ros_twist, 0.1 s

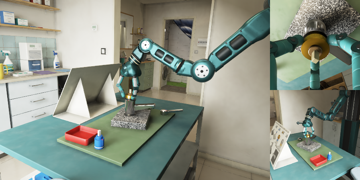R 628 8 143, 1 0 -100, -96 -28 -1, 48, tips 0 -31 153, 28 16 153, -28 16 153. Camera 266 819 371, 38 -90 -22, -92 -39 4

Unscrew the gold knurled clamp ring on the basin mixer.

twist: {linear: {x: 0.000, y: 0.001, z: -0.009}, angular: {x: 0.02, y: 0.04, z: 2.07}}
gripper: {position: 0.032}
thumb: {thumb_x: 0.000, thumb_y: 0.052, thumb_z: -0.018}
index: {index_x: -0.073, index_y: -0.042, index_z: -0.027}
middle: {middle_x: 0.064, middle_y: -0.032, middle_z: -0.028}
